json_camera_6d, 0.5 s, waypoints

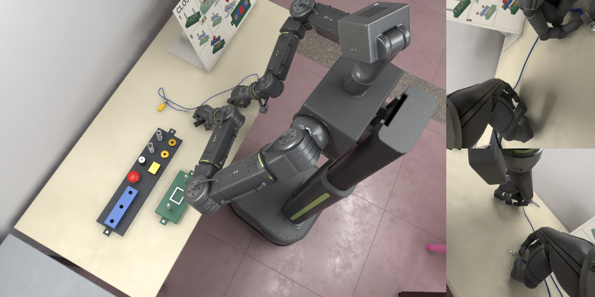R 55 -167 1449, -8 34 94, -98 -22 0, 4, tips 15 27 90, 16 50 91, 5 38 53, -9 35 47, -18 36 43. L -82 -100 1410, -41 49 77, 50 83 -26, 18, tips 14 -18 90, 14 -60 91, 5 -36 62, -8 -34 55, -18 -33 50. Base. Camera 1292, 8 -35 -94
{"right": {"position": [0.055, -0.167, 1.449], "rotation": [-0.204, 0.913, -0.353, -0.976, -0.219, -0.002], "gripper": 0.004, "thumb": [0.015, 0.027, 0.090], "index": [0.016, 0.050, 0.091], "middle": [0.005, 0.038, 0.053], "ring": [-0.009, 0.035, 0.047], "little": [-0.018, 0.036, 0.043]}, "left": {"position": [-0.082, -0.100, 1.410], "rotation": [0.764, -0.281, 0.580, 0.501, 0.826, -0.259], "gripper": 0.018, "thumb": [0.014, -0.018, 0.090], "index": [0.014, -0.060, 0.091], "middle": [0.005, -0.036, 0.062], "ring": [-0.008, -0.034, 0.055], "little": [-0.018, -0.033, 0.050]}, "base": [0.000, 0.000, 0.000]}

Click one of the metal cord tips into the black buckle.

{"right": {"position": [0.058, -0.178, 1.450], "rotation": [-0.203, 0.913, -0.354, -0.976, -0.219, -0.003], "gripper": 0.006, "thumb": [0.015, 0.026, 0.090], "index": [0.015, 0.053, 0.091], "middle": [0.005, 0.037, 0.061], "ring": [-0.009, 0.034, 0.052], "little": [-0.019, 0.034, 0.048]}, "left": {"position": [-0.082, -0.099, 1.411], "rotation": [0.765, -0.281, 0.580, 0.500, 0.827, -0.258], "gripper": 0.018, "thumb": [0.014, -0.018, 0.090], "index": [0.014, -0.060, 0.091], "middle": [0.005, -0.037, 0.062], "ring": [-0.008, -0.034, 0.055], "little": [-0.018, -0.033, 0.049]}, "base": [0.000, 0.000, 0.000]}
